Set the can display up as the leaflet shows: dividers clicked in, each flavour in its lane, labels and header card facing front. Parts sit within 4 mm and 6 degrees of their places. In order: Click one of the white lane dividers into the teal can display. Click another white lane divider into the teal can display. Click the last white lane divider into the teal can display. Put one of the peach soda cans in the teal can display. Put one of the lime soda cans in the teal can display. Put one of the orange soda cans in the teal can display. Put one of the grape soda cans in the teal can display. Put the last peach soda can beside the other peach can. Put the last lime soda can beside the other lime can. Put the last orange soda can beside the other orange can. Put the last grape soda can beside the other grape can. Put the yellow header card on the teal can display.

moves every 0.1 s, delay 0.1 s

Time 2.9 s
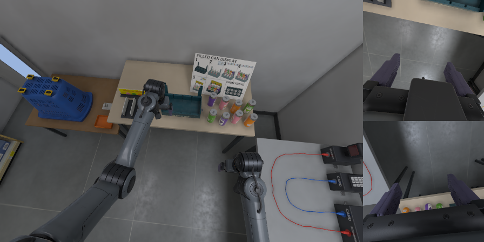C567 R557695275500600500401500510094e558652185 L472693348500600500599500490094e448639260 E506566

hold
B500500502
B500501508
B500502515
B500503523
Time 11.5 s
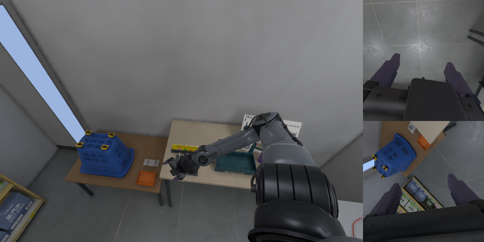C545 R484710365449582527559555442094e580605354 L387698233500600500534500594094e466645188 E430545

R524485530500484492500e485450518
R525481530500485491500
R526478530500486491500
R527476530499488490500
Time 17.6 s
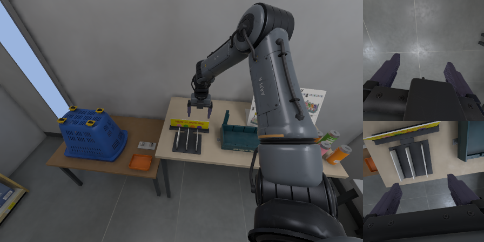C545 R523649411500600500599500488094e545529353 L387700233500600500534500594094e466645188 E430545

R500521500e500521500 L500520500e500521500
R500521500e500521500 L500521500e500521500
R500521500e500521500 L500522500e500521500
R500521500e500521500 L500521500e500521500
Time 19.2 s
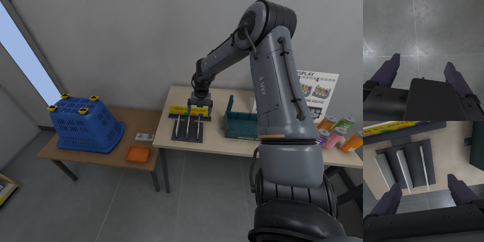C545 R523647411500600500599500488094e546528352 L387698233500600500534500594094e466645188 E430545

R500516500499500500460
R500524500500500500460
R500529500500500500460
R501525500500500500460
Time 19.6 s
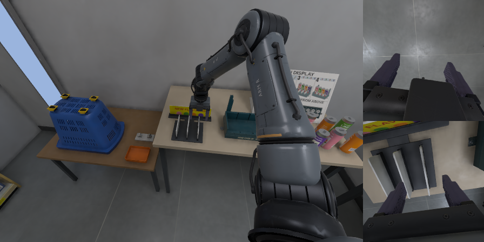C545 R523655411500600499599500488067e545532354 L387698233500600500534500594094e466645188 E430545

R501517500500500500470
R500508500
hold
hold
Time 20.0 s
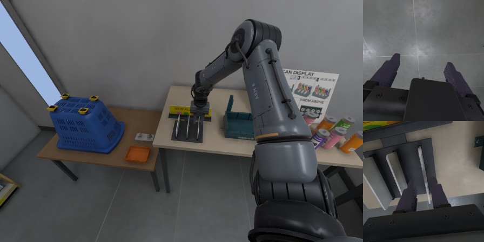C545 R524661411500600499599500488030e545537357 L387698233500600500534500594094e466645188 E430545

hold
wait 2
R501507500
R502515499
R502524498
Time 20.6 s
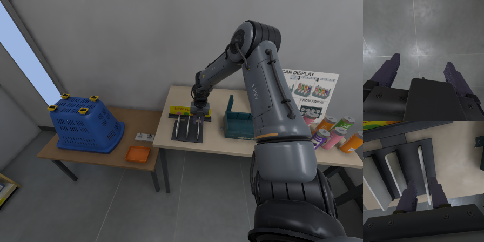C545 R524663411500600499599500488030e545538357 L387698233500600500534500594094e466645188 E430545

R502528498
R502524499
R501516501
R500508500
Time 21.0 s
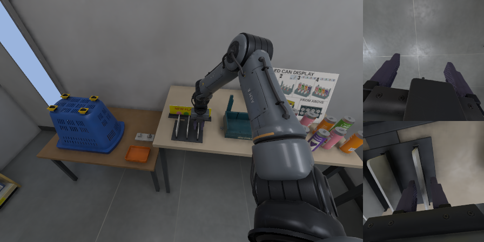C545 R525673410500600499599500488030e545545361 L387698233500600500534500594094e466645188 E430545

hold
hold
R500500500501500500470
hold
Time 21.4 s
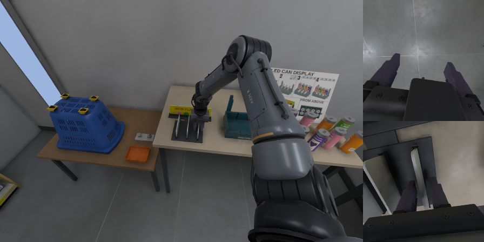C545 R525674410500600499599500488030e545547361 L387698233500600500534500594094e466645188 E430545

R499500500500500500500
hold
hold
hold
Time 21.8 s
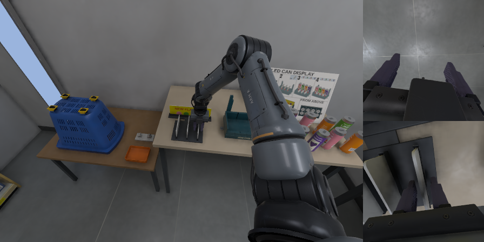C545 R524674410500600500599500488030e545547361 L387698233500600500534500594094e466645188 E430545

hold
hold
hold
hold
R501492500
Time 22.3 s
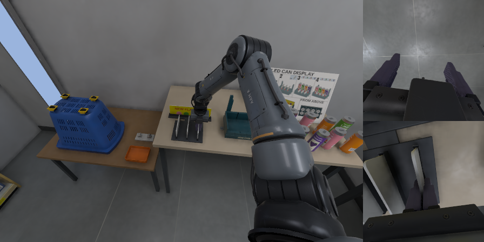C545 R524674410500600500599500488008e544547361 L387698233500600500534500594094e466645188 E430545

R502483500e500486495
R507471501e503477491
R515463501e508471488
R528464501e514472487
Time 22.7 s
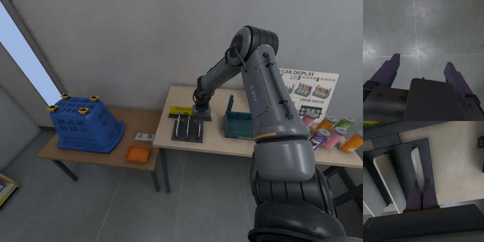C545 R527665410500600500599500488008e545541359 L387698233500600500534500594094e466645188 E430545

R540472501e518477488
R548484500e520486491
R551492501e519492494
R551496501
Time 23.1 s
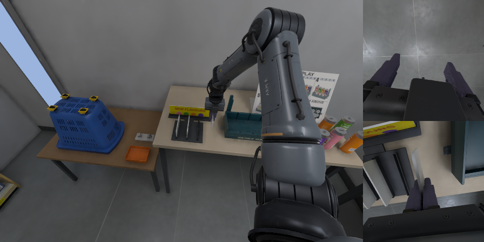C545 R545655411500600500599500488008e553531354 L387698233500600500534500594094e466645188 E430545

R551496501
R552497501
R552497501
R552497501
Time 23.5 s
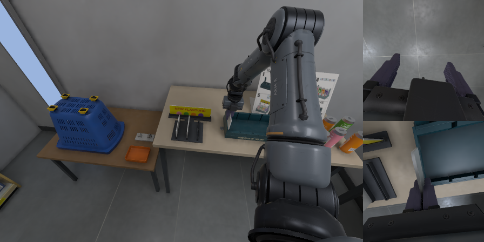C545 R567653411500600500599500488008e561530352 L387698233500600500534500594094e466645188 E430545

R552497502
R552497502
R552497501
R552497501
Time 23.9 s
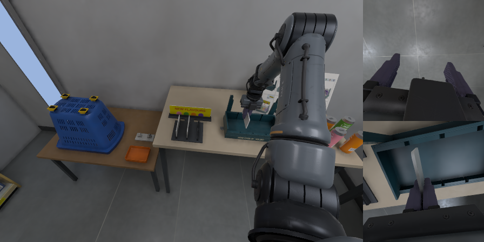C545 R590652412500600500599500488008e569532351 L387698233500600500534500594094e466645188 E430545

R551497501
R548498501
R543500501
R528506501
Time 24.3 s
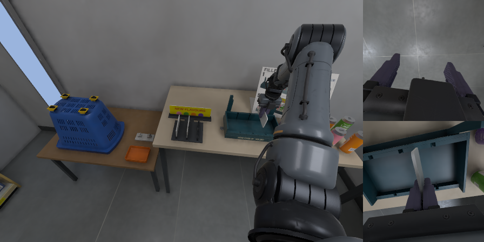C545 R612651412500600500599500488008e578537351 L387698233500600500534500594094e466645188 E430545

R513511501
R504508500
hold
hold
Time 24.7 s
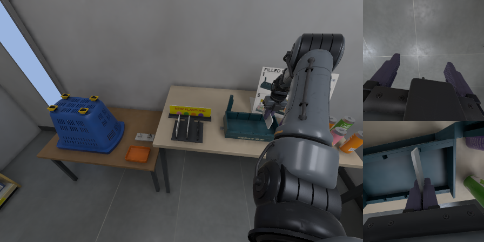C545 R618654412500600500599500488008e582542352 L387698233500600500534500594094e466645188 E430545

hold
hold
R500504498
R500508497
R500511498
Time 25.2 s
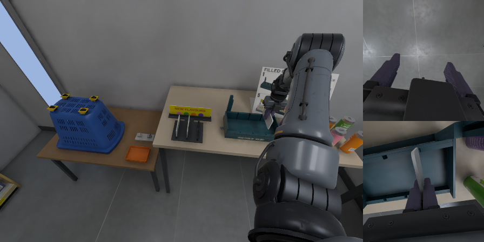C545 R618654412500600500599500488008e582542352 L387698233500600500534500594094e466645188 E430545

R500512499
R500516499
R499521501
R499524503
